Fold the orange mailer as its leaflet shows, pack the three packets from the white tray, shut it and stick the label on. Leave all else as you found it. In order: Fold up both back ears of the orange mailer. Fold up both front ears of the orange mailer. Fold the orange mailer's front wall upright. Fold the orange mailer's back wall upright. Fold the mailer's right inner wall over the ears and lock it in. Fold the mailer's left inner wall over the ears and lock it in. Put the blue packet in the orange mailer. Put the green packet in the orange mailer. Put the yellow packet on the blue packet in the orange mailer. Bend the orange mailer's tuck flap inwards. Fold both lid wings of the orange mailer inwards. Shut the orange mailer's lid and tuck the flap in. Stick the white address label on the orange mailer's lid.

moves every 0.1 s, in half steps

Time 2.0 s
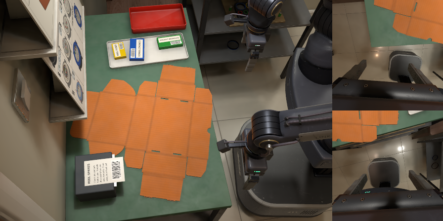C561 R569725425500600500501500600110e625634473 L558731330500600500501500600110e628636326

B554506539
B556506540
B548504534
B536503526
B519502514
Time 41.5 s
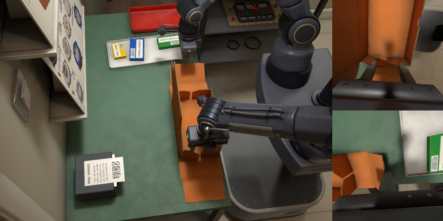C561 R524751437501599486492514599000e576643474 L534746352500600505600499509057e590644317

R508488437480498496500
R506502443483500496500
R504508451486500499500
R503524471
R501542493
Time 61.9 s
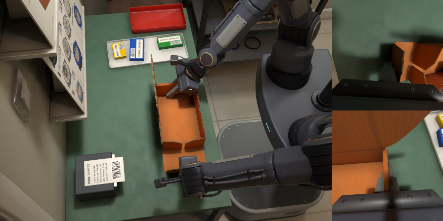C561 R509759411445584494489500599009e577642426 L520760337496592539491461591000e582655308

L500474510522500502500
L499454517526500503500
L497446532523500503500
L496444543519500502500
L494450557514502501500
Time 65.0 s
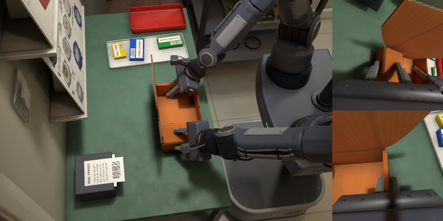C561 R509759411445583494489500599009e577642426 L514745360446574540491448585045e593645313

L496510512468496505500
L498514506467498502500
L497516503467498499500
L500518503466498498500
L500524500460500496492
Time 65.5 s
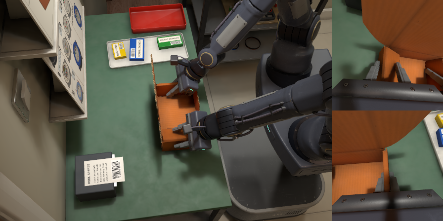C561 R509759411445583494489500599009e577642426 L513749362442581514490476597042e590637342

L501534496453500495490
L500536497463500495494
L500534497481500498490
L501530496
L501520498501500498490
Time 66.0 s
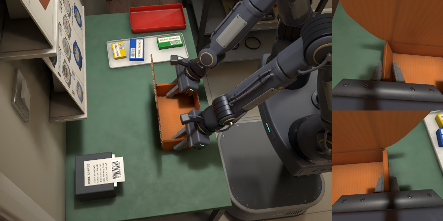C561 R509759411445584494489500599009e577642426 L513756361444582494490501599024e588641369

L502508494501500498491
L502500494500500500491
L502498491500500500491
L501498493500500500491
R497518503
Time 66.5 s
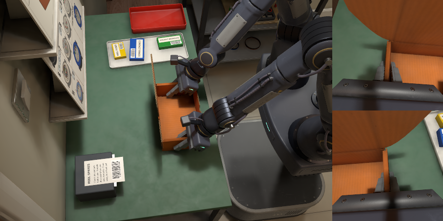C561 R509759411445583493489501599009e577642427 L514756359444582494490500600013e587641366

L500502497498500499494
L500506497
L500512500
L500518500
L500520500501500498496
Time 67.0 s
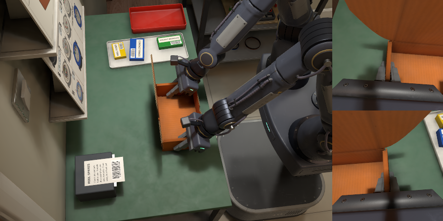C561 R509759411445584494489500599009e577642426 L514757359443582494490500599010e586641366

L500526500500500497504
L502528501
L502528501500500497500
L502530501
L502532501
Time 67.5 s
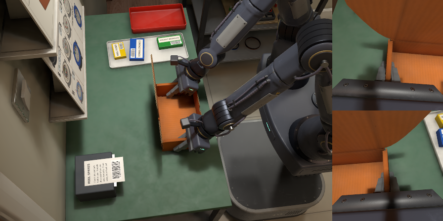C561 R509759411445583494489500599009e577642426 L514758359444583494490500599010e585642366

L499530502
hold
L499528502
hold
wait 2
Re461508548 L497502500500500500500
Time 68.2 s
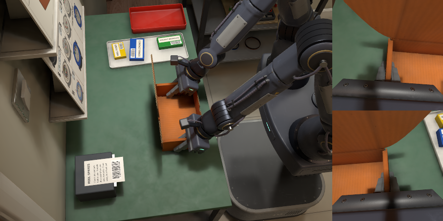C561 R509759411445583494489500599009e577642425 L514759359446584494490500599010e584642366

hold
hold
L497502500
hold
Re460510545 L500500500500500500500
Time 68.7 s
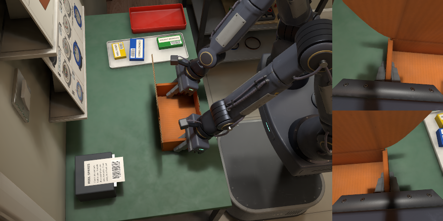C561 R509759411445583494490500599009e577642427 L514759359446584494490500600010e585642366

hold
hold
hold
Re460512542 L500500500500500500500
hold
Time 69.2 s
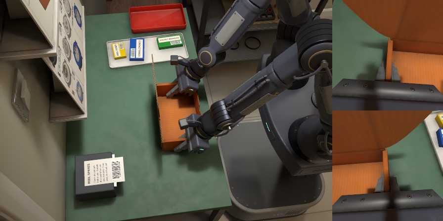C561 R509759411445583494489500599009e576642429 L514759359447585495490500600010e585642366

hold
hold
hold
R499524502501500506510 L496514502499500504510
R497528500501500506517 L496524502499500507517
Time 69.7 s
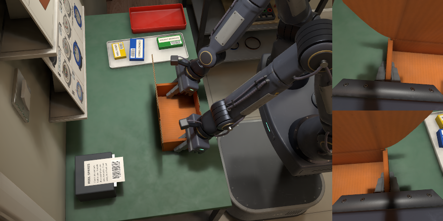C561 R508759411445583494487499599010e575642430 L514759359446584494490500599010e585642366

L497526503
R499530502
R497528503501506506500 L499526502
R497526503 L497522500
R496512505 L497508500
